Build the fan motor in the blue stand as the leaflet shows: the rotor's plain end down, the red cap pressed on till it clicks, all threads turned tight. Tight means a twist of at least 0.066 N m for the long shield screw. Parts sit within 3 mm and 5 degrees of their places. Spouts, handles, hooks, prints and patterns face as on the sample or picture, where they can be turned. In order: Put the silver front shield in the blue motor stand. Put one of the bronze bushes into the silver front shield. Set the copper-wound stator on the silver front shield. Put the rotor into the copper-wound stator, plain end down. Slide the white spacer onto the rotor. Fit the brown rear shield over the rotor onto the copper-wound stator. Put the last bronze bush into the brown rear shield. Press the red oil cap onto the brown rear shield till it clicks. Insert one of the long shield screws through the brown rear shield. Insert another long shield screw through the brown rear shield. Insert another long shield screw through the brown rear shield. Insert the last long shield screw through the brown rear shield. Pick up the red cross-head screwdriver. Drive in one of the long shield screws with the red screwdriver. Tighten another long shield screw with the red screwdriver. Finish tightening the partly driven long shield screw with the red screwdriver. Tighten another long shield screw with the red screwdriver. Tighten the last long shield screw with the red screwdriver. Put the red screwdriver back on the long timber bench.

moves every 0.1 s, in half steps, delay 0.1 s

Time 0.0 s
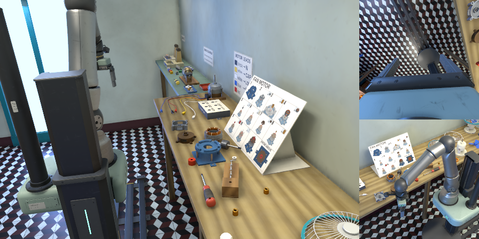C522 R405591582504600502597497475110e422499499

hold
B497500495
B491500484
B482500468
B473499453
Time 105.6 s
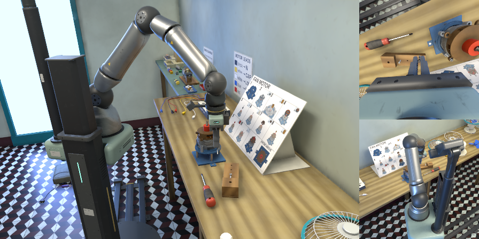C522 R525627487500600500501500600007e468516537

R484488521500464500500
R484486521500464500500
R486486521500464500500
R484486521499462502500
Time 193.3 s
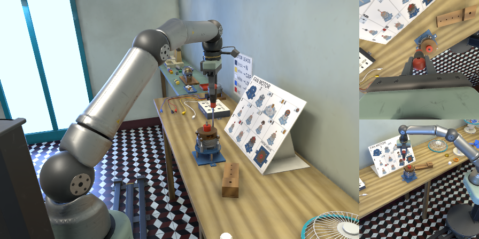C522 R528589523500600500466500406029e479532447

R498502499500540500500
R496502499500578500500
R496502499500590500500
R496502499500592500500
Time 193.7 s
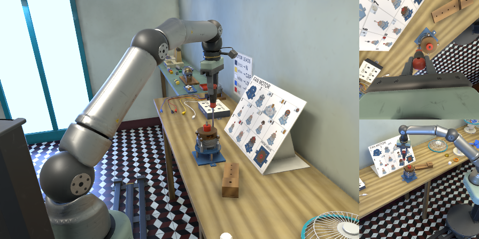C522 R527589523501600500434500425029e477531448

R496502499500594500500
R498502501500594500500
R498502501500592500500
R498502501500592500500
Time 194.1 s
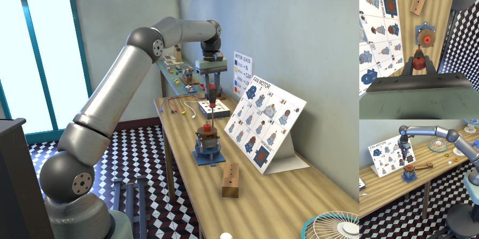C522 R527589523500600500401500486029e474530450

R497502503500592500500
R499502504500592500500
R499502504500592500500
R499502502502594501500
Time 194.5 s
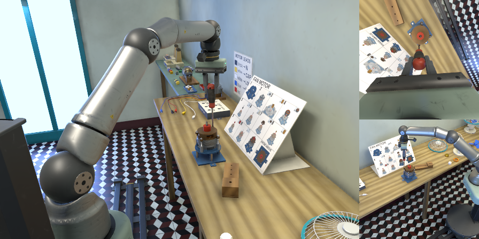C522 R526589524500600499415500553029e472531452

R501502504501594498500
R501502504501592498500
R503502503501592498500
R503504503501592498500
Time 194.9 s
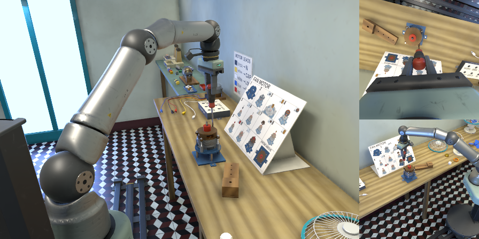C522 R526589524500600500471500596029e470532454

R503504503500592500500
R504504501501592498500
R504504501499594498500
R504504501498594499500
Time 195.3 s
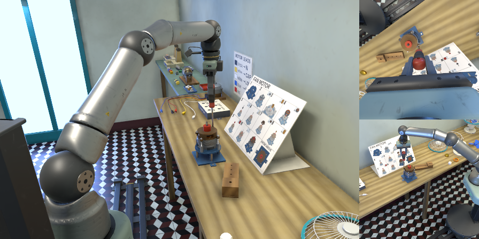C522 R526589525499600501540500592029e468533456

R504504499498592499500
R502504499499592498500
R502504499498592499500
R503502497498584499500
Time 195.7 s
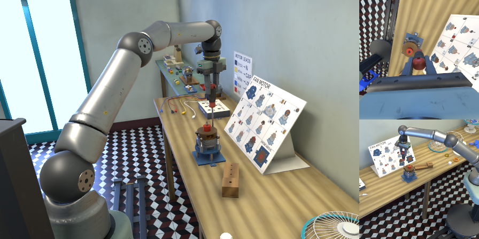C522 R527589525500600501590500544029e466534458

R502498499498538499500
R501492498496484499500
R501490498498434499500
R499494498500404500500
